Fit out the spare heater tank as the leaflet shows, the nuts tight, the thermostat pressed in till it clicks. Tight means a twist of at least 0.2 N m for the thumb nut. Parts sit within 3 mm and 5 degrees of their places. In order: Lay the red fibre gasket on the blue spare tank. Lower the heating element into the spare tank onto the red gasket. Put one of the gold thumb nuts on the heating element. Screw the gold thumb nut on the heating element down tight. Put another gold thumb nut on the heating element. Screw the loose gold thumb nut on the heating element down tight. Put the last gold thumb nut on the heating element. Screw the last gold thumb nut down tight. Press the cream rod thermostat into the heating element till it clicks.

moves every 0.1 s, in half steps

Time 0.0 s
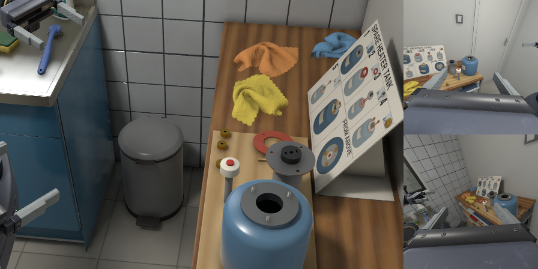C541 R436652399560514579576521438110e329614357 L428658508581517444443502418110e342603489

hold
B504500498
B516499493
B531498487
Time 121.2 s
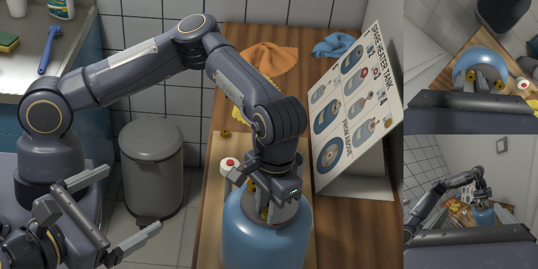C541 R476652386570514570567521429110e364614359 L533703422500600500447501585025e499651492

L498498499500458500500e501500498
L499498497500414500500
L501498498500390500500
L503498499500388500500
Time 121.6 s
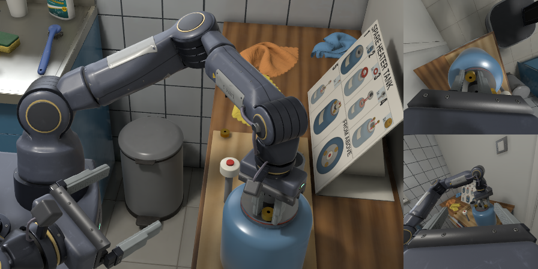C541 R476652386570514570567521429110e364614359 L533703421500600500413500549030e499649492

L502498501500384500500
L502500501500384500500e493484496
L502500501500386500500
L504498502498392499495
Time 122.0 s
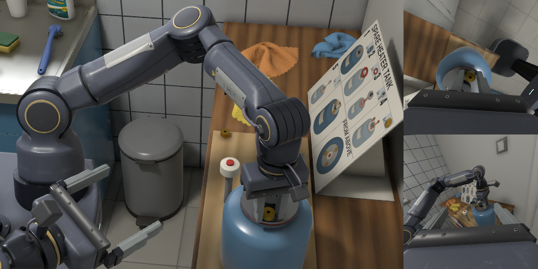C541 R476652386570514570567521429110e364614359 L534703421500600500406500466030e497645490

L501496503498428499500
L499498502500476500500
L496500500500536500500
L496500500500586500495
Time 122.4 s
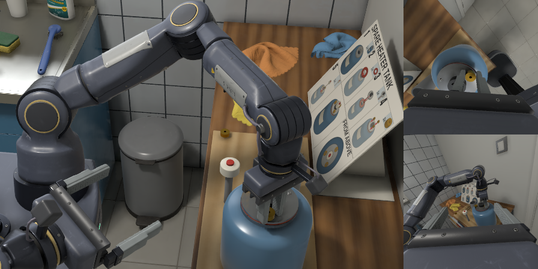C541 R476652386570514570567521429110e364614359 L534702421500600500414500448026e497644490

L494500499500610500500e511526505
L493500501500614500495
L493500501500614500500
L493500501500616500500
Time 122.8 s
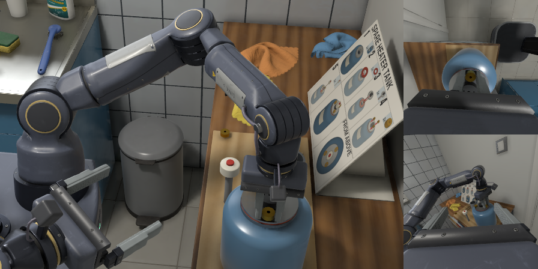C541 R476652386570514570567521429110e364614359 L533702421500600500404500526025e498648491

L494500504500616500500
L494500504500608500510e508524506
L496500503500572500505
L497500501500524500500
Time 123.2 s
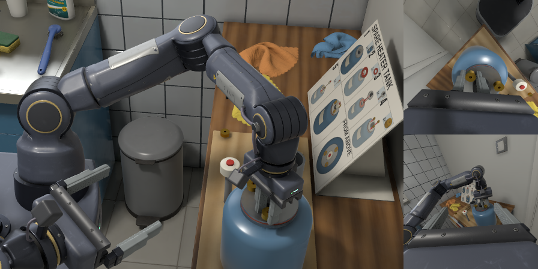C541 R476652386570514570567521429110e364614359 L533703422500600500445500584029e500652492

L498498499500462500500
L501498498500414500500
L503498499498390499500
L503498499498384499500
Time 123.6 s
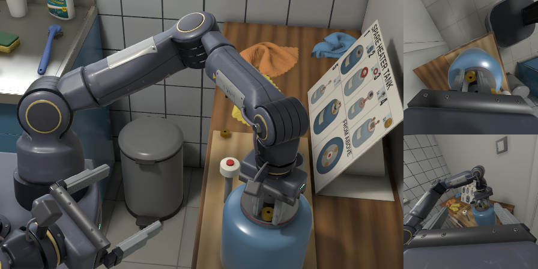C541 R476652386570514570567521429110e364614359 L533703421500600500412500548030e499649492

L502498501500386500500e494484495
L502498501500388500500
L502500501500384500500
L502498501500392500495
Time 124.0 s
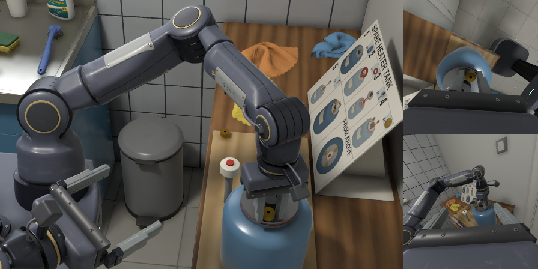C541 R476652386570514570567521429110e364614359 L534703421500600500406500466030e497645490

L499498502500430500500
L499498502500476500500
L497498501498536499500
L496498500498586499500e510520507
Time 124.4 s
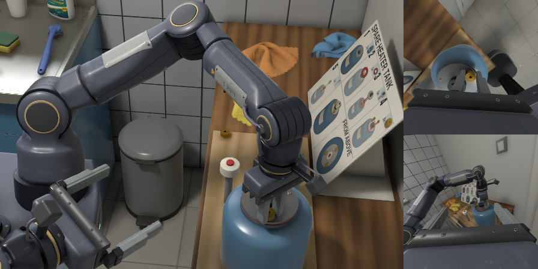C541 R476652386570514570567521429110e364614359 L534703421500600500414500449025e497644490

L494498499500608500495
L494500499500614500500
L493500501500616500500
L493500501500618500500
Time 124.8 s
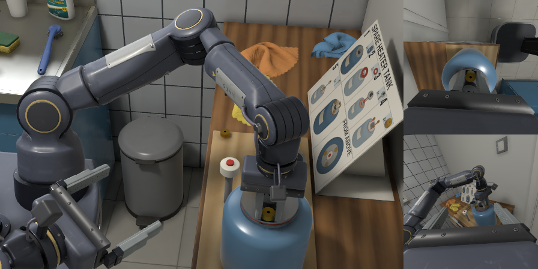C541 R476652386570514570567521429110e364614359 L533703421500600500403500526025e499648491

L494500504500616500500e509524504
L494498504500608500510
L495498502500572500505
L497498501500526500500
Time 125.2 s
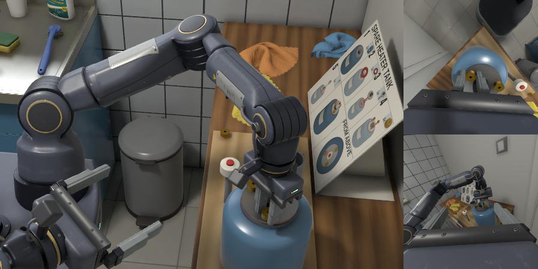C541 R476652386570514570567521429110e364614359 L533703422500600500445500584026e500652492

L498498499500462500500
L501500498500412500500
L503500499500390500500e496486496
L503498499500386500500
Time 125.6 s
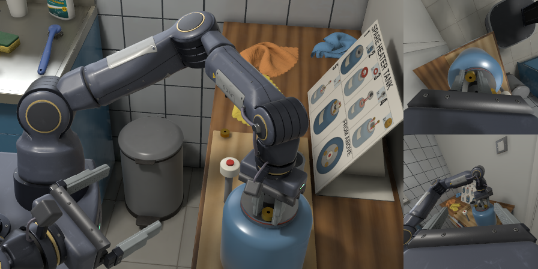C541 R476652386570514570567521429110e364614359 L533703421500600500412500548030e499650492

L503498499500384500500
L502498501498384499500
L501498503498386499500e492484498
L501498503500392500495
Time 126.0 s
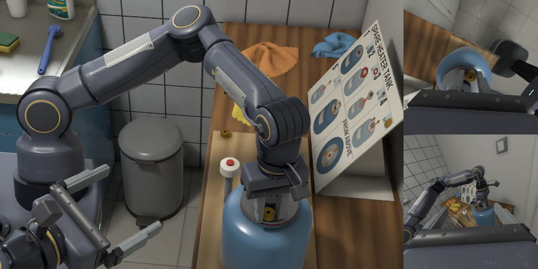C541 R476652386570514570567521429110e364614359 L534703421500600500406500466030e497645491

L501498503500430500500
L500498500501478498500
L497500501500538500500
L496500500500586500495
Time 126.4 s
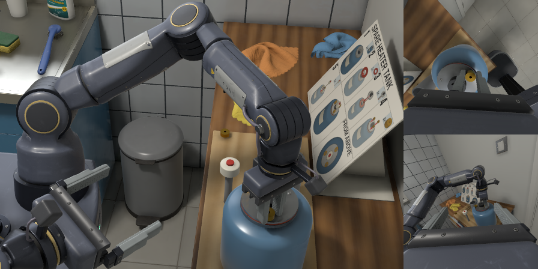C541 R476652386570514570567521429110e364614359 L534703421500600500414500449025e497644490

L494500499500608500500
L494500499500614500500
L493500501500614500500e510526507
L493500501500616500500
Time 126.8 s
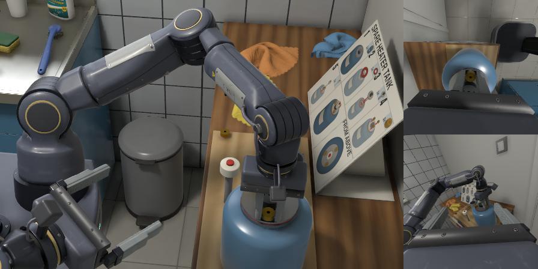C541 R476652386570514570567521429110e364614359 L533703421500600500404500526025e499649491

L494500504500616500500
L494500504500606500510
L495500502500572500505
L497500501499524502500
